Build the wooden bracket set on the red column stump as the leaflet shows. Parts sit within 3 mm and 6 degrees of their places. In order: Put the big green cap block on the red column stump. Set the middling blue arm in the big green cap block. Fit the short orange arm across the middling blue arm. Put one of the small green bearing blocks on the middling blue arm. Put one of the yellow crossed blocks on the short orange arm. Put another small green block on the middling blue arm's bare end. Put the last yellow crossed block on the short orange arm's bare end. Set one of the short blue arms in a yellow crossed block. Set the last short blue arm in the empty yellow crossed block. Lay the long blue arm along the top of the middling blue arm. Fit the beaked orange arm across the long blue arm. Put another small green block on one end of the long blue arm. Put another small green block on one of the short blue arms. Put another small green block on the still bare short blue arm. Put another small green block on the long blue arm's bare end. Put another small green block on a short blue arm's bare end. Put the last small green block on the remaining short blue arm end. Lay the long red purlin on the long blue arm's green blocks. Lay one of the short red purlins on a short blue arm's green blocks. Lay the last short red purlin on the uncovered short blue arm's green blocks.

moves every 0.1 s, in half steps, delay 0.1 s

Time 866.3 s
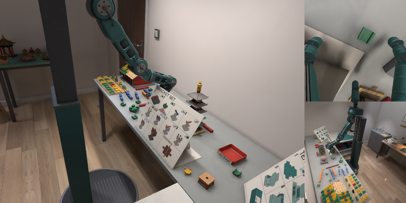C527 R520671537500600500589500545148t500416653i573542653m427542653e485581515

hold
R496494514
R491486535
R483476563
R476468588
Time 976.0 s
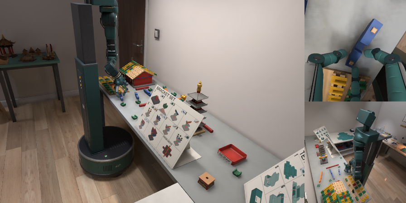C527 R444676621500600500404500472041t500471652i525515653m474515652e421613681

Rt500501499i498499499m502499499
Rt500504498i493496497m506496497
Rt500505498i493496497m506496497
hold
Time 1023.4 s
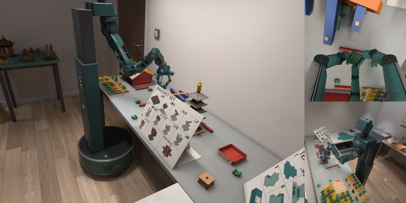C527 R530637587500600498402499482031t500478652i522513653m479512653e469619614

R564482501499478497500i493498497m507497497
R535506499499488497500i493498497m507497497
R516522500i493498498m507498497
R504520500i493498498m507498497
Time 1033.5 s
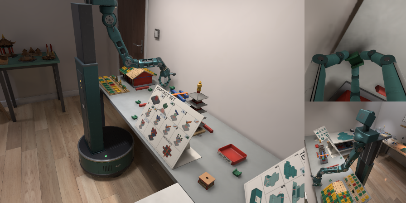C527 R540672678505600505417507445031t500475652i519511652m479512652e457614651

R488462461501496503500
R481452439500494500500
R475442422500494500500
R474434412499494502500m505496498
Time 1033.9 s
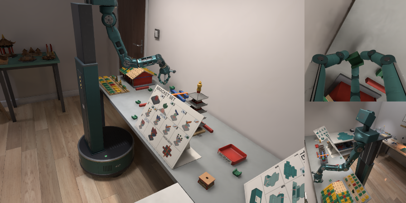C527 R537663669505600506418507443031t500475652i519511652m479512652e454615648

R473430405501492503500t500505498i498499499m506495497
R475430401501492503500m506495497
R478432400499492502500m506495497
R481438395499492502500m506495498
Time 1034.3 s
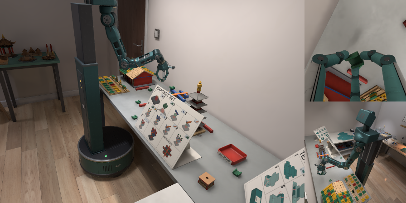C527 R531648649504600506421507439030t500475652i519511651m479512652e454616641

R486442391501492503500m506495498
R495450387501490503500m506495498
R501458384499490502500m506495497
R508470380499492502500m506495497
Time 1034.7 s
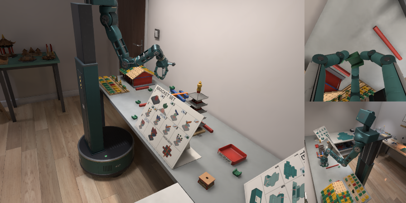C527 R528636625503600507425507434030t500475652i518511651m479512653e460612630

R515478380501492503500i499500500m506495497
R524486380501490503500i499500500m506495497
R527494382499490502500m506495497
R528498385499490502500m506495497
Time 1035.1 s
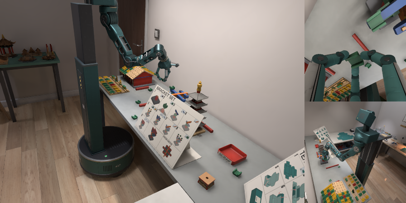C527 R531630599501600508430506429030t500475652i519511652m479512652e468603615

R529500392500492500500m506495497
R523508414498494499500m506495498
R514516439498496499500m506495498
R507524467m506495498
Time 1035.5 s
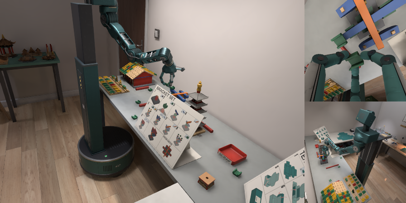C527 R536630577500600508434506425030t500475652i519511652m479512652e476587600

R504528489m506494497
R503520499m506494497
R500506500500498500500i499500500m506494497
Rm506494497
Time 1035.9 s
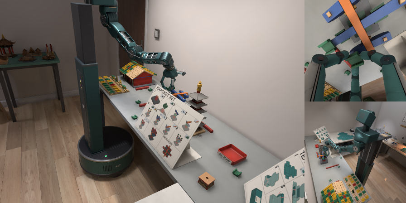C527 R538636571500600508435506424030t500475652i519511652m479512653e477584597

R500500500m506494497
Rm506494497
Rm506494497
R499504502497500501500m506495497
R499510502m506495497
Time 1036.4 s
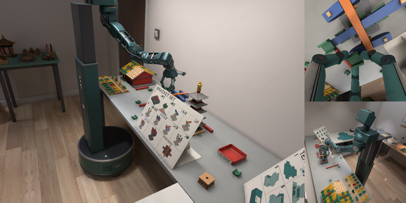C527 R538636571500600508436506423031t500475652i519511652m479512653e477583597

R502512501499502502500m506495497
R502508501499502502500m506495497
R500506500m506495497
R500506500m506495497
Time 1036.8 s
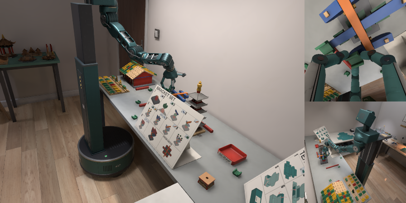C527 R538638571499600507435504424030t500475652i519511652m479512652e477584598

R500506500m506495497
R500506500m506495497
R500506500m506495497
R500504500m506495497
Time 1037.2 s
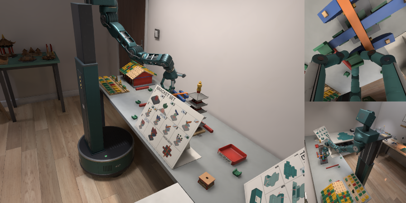C527 R538639571499600507435504424030t500475652i519511652m479512652e477584598

Rm506495498
Rm506495498
Rm506495498
Rt500504499m505495498
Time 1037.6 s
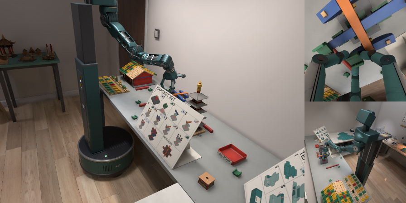C527 R538640571499600507435504424031t500475652i519511652m479512653e477584598

Rt500502500m502498499
Rt500499500i501500500m499500500
Ri501501500
Rt500498500i502501500m498501500
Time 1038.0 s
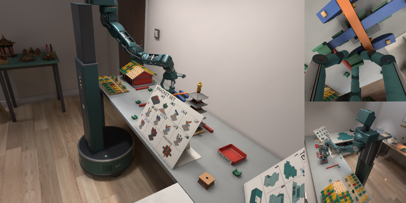C527 R538640571499600507435504424031t500475653i519511652m479512653e477584598

Rt500498500i503502500m498501500
Rt500495499i505503500m496503499
Rt500496500i505503501
Rt500498500
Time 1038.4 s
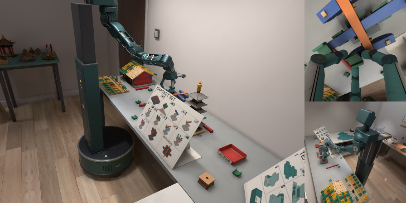C527 R538640571499600507435504424038t500472653i522513652m476514653e477584598

Ri503502500m499501500
Ri502501500
hold
hold
R500480500
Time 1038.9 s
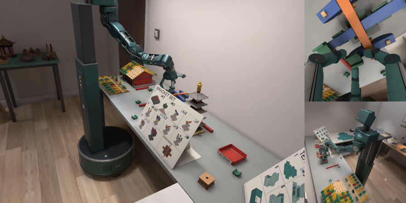C527 R538640571499600507435504424044t500469652i526515652m473515652e477584598

R499460502
R497454505
R495462513
R491474527499502502500
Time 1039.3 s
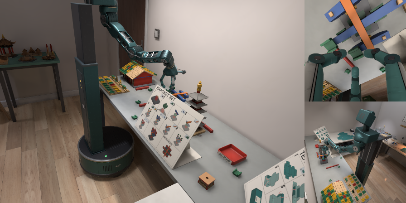C527 R537632572499600506435504424044t500469652i526515652m473515652e477584598

R484488544
R475510569500504500500
R469528588498506499500
R464540601497508501500
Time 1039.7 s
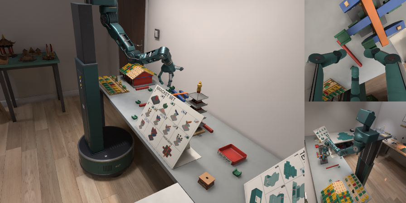C527 R533632584499600506433504425044t500469652i526515652m473515652e474593604

R462546607497508501500
R462546609498508499500
R462546609500506500500
R462546607499506502500
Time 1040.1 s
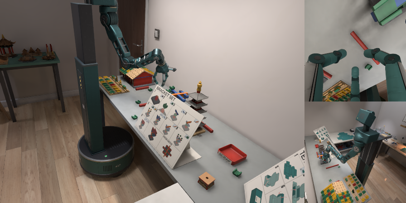C527 R525641607500600503429502430044t500469652i526515652m473515652e462609621

R462546607497508501500
R462546609498508499500
R462546609498508499500
R462546609498508499500
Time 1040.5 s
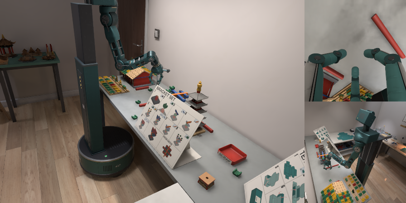C527 R517652631500600502425501434044t500469652i526515652m473515652e447617636

R462546607500508500500
R465544602500506500500
R470540591498506499500
R477540561
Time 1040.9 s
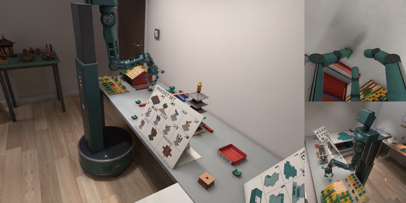C527 R509660651500600500422500437044t500469652i526515652m473515652e433621644

R488538530
R497524510
R499508502
hold
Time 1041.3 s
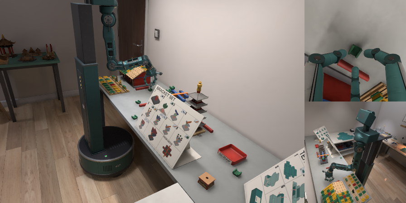C527 R506668660500600499421500439044t500470652i526515652m473515652e428621645

hold
R500512500t500497500i503502500m498501500
R500526500m497502500
R500534500t500497500
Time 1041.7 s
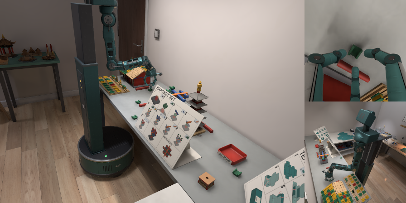C527 R506669660500600500421500439045t500469653i527515652m473515652e427621645

R500536500
R500532500
R500526500
R500516500
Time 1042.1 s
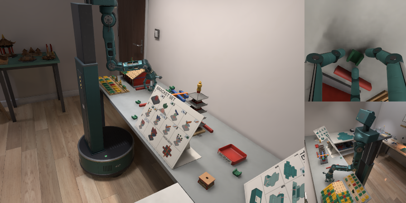C527 R506676660500600500421500439051t500466653i529517652m470517652e427621645

hold
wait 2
Rt500506500i495497500m504498500
Rt500511500i490495500m509495500
Rt500512500i490494500m510494500
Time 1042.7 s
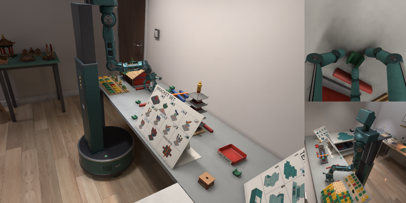C527 R506678660500600500421500439050t500467653i529517652m471517652e426621645

Rt500505500i496497500m509495500
Rt500504500m501499500
Rt500503499i495497498m503498498
Rt500504498i493496497m505497497
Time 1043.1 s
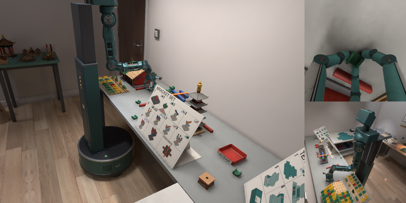C527 R506678660500600500421500439033t500477653i522513653m478513653e426621645

Rt500505498i492495497m507496497
hold
Rt500503499
hold
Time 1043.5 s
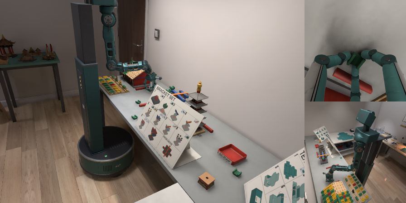C527 R506678660500600500421500439029t500480652i521512652m478513652e426621645

hold
R501480498m506497498
R503460495500502500500i493497498
R506448481i493497498
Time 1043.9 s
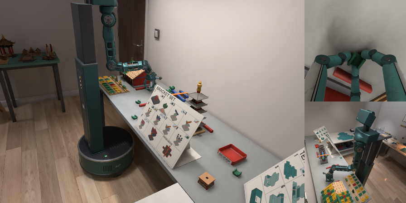C527 R506677660500600500421500439029t500481651i521512652m478512652e426621645

R512442463500504500500i493497498
R521432438499506502500i492497497
R528426417499508502500i492497497
R532422406499508502500t500501500i492497497
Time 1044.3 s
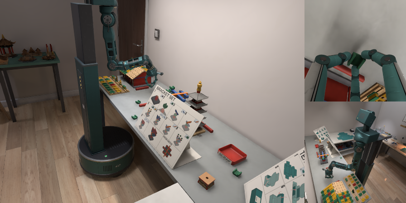C527 R509664652500600500419500441029t500481651i521512653m478512652e430621644

R533422404499508502500i492497497
R537424402499508502500i492497497
R542428402498510503500i492497497
R549434404498510503500i492498497
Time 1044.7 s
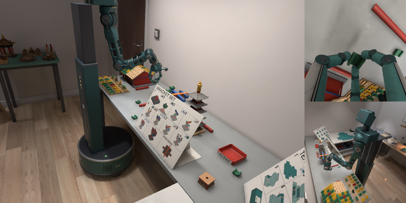C527 R516647631500600500416500446029t500480652i521512653m478513652e445618638

R558442404499510502500i492498497m507497498
R570452404499510502500i492498497m507497498
R580462407499510502500i492498497m507497498
R588476412497510501500i492498497m507497497
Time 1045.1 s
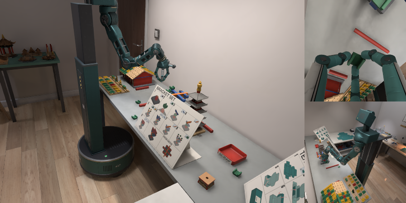C527 R529634610497600500412498453029t500480652i521512653m478513652e464609626

R594488418497510501500i492498497m507497497
R591496427498510499500i492498497m507497497
R586500436497510498500i492498497m507497498
R574504445497508498500i492498497m507497498
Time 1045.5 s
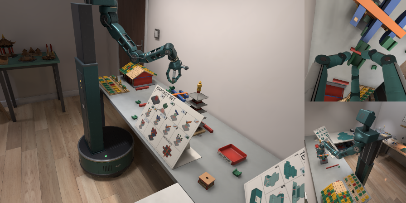C527 R546630593496600499409496459029t500480652i521512652m478512652e480593614

R561510456498506499500i492498497m507497498
R542522471498504499500i492498497m507497497
R521532487i492498497m507497497
R506528497i492498497m507497497
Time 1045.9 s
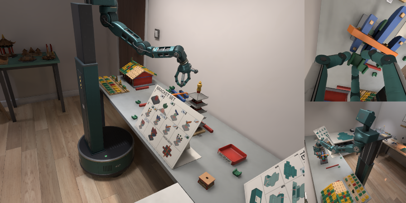C527 R561631582495600499407495464029t500480652i521512652m478513653e491575608

R502512501t500501500i492498498m507497498
Ri492498497m507497498
Ri492498497m507498498
Ri492498497m507498497
